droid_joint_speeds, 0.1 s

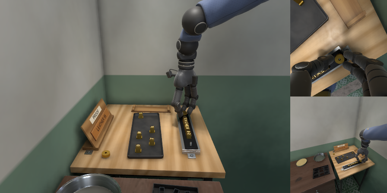R joints 126 31 -147 90 -54 30 -121, 861 -363 45, 0 0 -100, -11 -99 0, 23, tips 0 -23 176, 15 22 178, -15 22 178. Torso joints 568. Base. Camera 530 341 406, 56 -75 -36, -80 -60 -1

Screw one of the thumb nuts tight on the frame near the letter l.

[-0.08, 0.09, 0.21, -0.03, -0.21, -0.07, -0.02, 0.91, 0.000, 0.000, 0.000, 0.000, 0.000, 0.000, 0.000, 0.000, 0.000, -0.002, 0.000, 0.000, 0.00]
